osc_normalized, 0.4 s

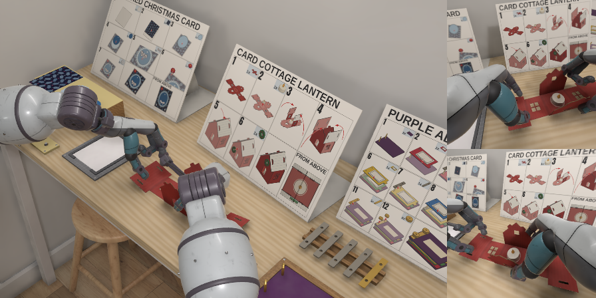R 783 -4 49, -6 53 -85, 100 10 -2, 54, tips 22 7 153, 22 109 155, 9 54 92. L 771 146 54, 5 -42 -91, -99 -13 0, 28, tips 21 -24 153, 22 -90 155, 9 -55 93. Base. Camera 150 -786 1006, 53 57 -63, 73 -68 0

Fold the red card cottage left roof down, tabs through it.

[0.000, 0.000, 0.000, 0.000, 0.000, 0.000, 0.09, 0.000, 0.000, 0.000, 0.000, 0.000, 0.000, 0.000, 0.000, 0.000, -0.036, 0.331, -0.027, 0.381, 0.045, -0.011, 0.92, 0.000, -0.081, 0.000, 0.008, 0.064, 0.001, 0.000, 0.000, 0.000, 0.000, 0.000, 0.000]
